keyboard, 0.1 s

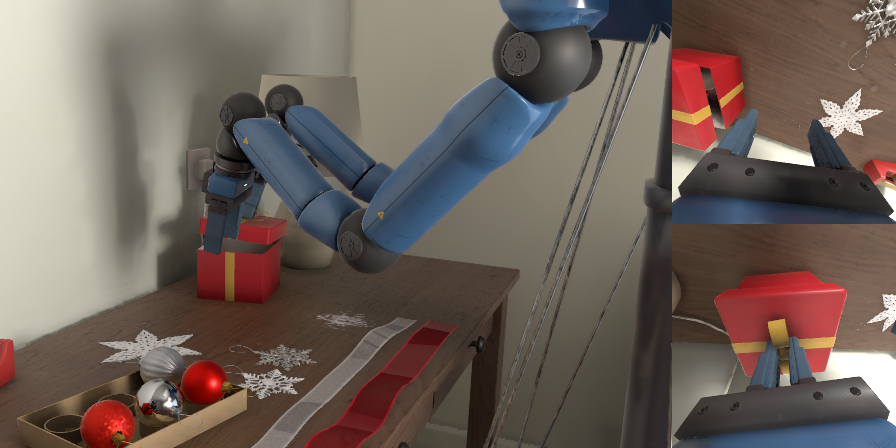R -166 301 1527, -31 95 -4, -5 -6 -100, 18. L -189 312 1326, -18 97 15, -24 11 -96, 71. Camera 468, 1 21 98, 100 -3 0

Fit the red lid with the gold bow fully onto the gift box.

R> x5
